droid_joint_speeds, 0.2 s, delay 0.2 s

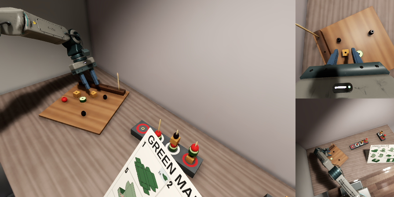R joints -24 64 -1 54 -29 74 -62, 700 167 85, 6 -49 -87, -99 -11 0, 43. Torso joints 585. Base. Camera 363 -480 547, 61 51 -61, 68 -72 8

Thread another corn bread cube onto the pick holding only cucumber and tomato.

[0.00, 0.03, 0.00, 0.00, 0.00, -0.03, 0.02, 0.61, -0.001, 0.000, 0.000, 0.00]
